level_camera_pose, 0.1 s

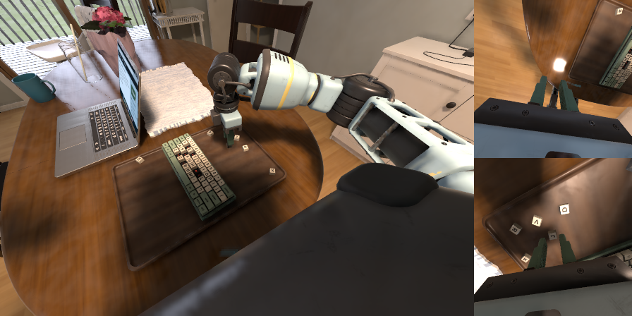R -27 379 376, 0 100 0, 35 0 -94, 25. L -355 169 25, 1 100 -1, 81 0 58, 25. Base. Camera 428, 0 79 61, 100 0 0
R493595344500600500535500406025 L411542256501600499581500558025 B500500500

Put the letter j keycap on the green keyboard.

R493597344
